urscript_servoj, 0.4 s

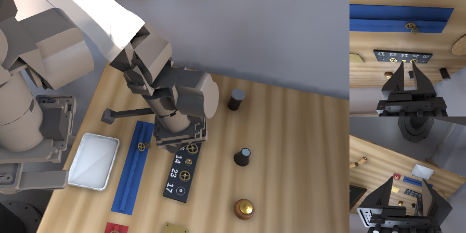R joints 38 25 84 70 90 34, 324 -65 223, 3 1 -100, -6 100 1, 75. L joints 27 64 57 35 99 21, 566 59 54, 43 -4 -90, 8 100 -1, 22. Camera 510 -250 633, 9 55 -83, 100 -3 9
servoj([0.6588, 0.4307, 1.4647, 1.2170, 1.5770, 0.6020]) # right
rq_move(0) # right
servoj([0.4642, 1.1118, 0.9916, 0.6177, 1.7244, 0.3582]) # left
rq_move(180) # left

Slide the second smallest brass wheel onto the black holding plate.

servoj([0.4695, 1.1092, 0.9961, 0.7319, 1.7951, 0.6236]) # left
rq_move(182) # left
